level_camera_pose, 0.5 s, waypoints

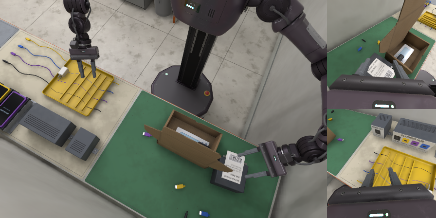R -296 800 482, 4 75 -66, -100 1 -5, 41. L 332 732 83, -73 66 -16, -21 0 98, 65. Base. Camera 910, 5 93 37, 100 -5 0
R426700370504575434400501495041 L583683271427566484479500598065 B500500500

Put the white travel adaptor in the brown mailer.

R390707397474578443409500542041
